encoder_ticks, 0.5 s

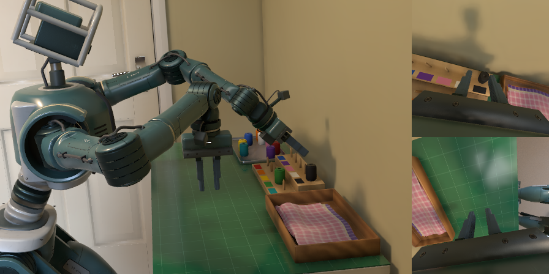R joints 101 63 -85 119 -78 101 -32, 380 -261 132, 0 0 -100, -100 1 0, 24. L joints 110 1 -117 69 72 -59 -98, 658 -23 126, 72 2 -70, 4 -100 0, 38. Torso joints 252. Base. Camera 262 -1543 582, 9 96 -25, 99 -11 -6
3199,2768,1087,3401,1163,3196,1681,24,3296,2055,720,2831,2863,1380,929,38,252,0,0,2048

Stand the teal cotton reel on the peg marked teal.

3201,2767,1087,3400,1165,3198,1681,24,3339,2176,716,2927,2941,1281,973,38,251,0,0,2048
